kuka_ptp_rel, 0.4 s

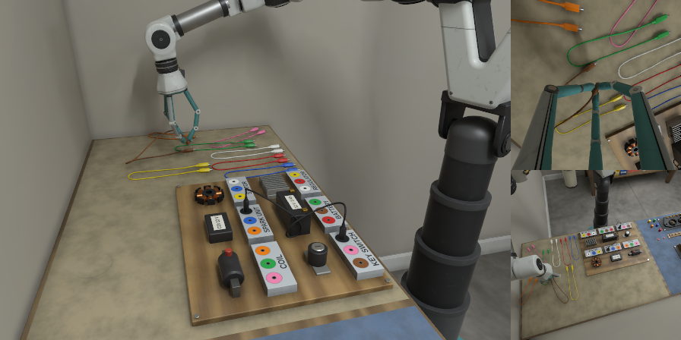R joints 76 82 -97 67 -84 78 57, 396 -632 52, -15 3 -99, -30 95 8, 7, tips 0 -9 198, 8 5 199, -10 5 199. Torso joints 466. Base. Camera 785 384 474, -48 -76 -44, -85 53 0

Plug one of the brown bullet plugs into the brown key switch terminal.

PTP_REL {A1 0.96, A2 0.66, A3 0.57, A4 1.12, A5 -0.65, A6 1.36, A7 0.60}
GRIP(0.0)
